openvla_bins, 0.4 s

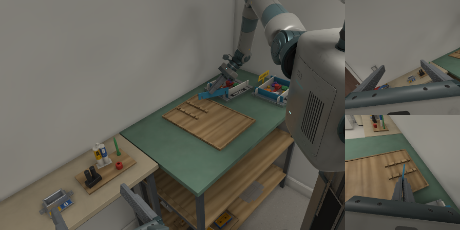R 219 -135 1508, -62 73 30, -25 -55 80, 5. L -156 173 524, -61 -36 71, 79 -15 60, 128. Base. Camera 901, -9 -80 -59

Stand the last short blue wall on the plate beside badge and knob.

163 97 160 134 174 162 0 128 128 128 128 128 128 255 128 128 128
